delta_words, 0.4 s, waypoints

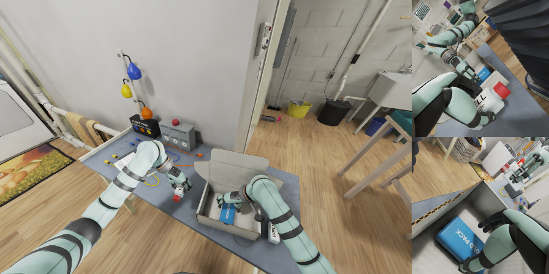R 94 601 268, 1 100 0, -96 0 29, 66, tips 13 0 105, 18 78 106, 3 78 105. L -107 516 306, 0 100 0, -96 0 28, 28, tips 13 -18 105, 18 -59 105, 4 -59 105. Base. Camera 646, -1 62 78, 100 1 0

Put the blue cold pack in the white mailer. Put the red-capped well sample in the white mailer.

R right 26 up 70 near 11 tipaway 0 close 9t500504500i500497500m500494501 L right 88 down 2 near 10 ccw 1 close 15t501487497i500509498m500505498 B500500500
